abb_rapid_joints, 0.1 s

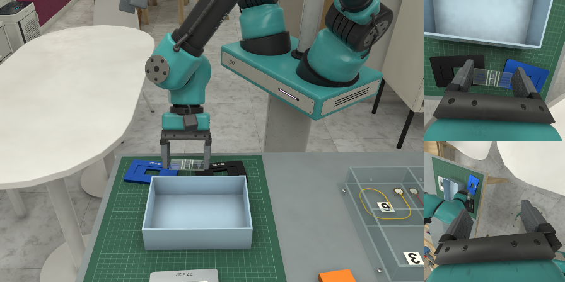R joints -29 21 123 -40 21 -110, 551 -35 291, 40 28 -88, -9 -94 -34, 94. L joints 2 43 103 104 -41 112, 601 277 46, 26 36 -90, 80 -60 -1, 74. Camera 889 800 527, -45 -67 -58, -83 56 0
T_ROB_R: MoveAbsJ [-29.3,21.0,123.0,-39.6,21.1,-109.9], vmax, fine, tool0;
T_ROB_R: g_MoveTo 94.0;
T_ROB_L: MoveAbsJ [2.2,43.3,103.2,104.0,-40.9,111.9], vmax, fine, tool0;
T_ROB_L: g_MoveTo 74.1;

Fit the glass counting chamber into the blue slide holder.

T_ROB_R: MoveAbsJ [-29.3,21.0,122.9,-39.5,21.1,-110.0], vmax, fine, tool0;
T_ROB_L: MoveAbsJ [0.4,45.6,98.4,106.5,-41.2,107.2], vmax, fine, tool0;
T_ROB_L: g_MoveTo 69.2;
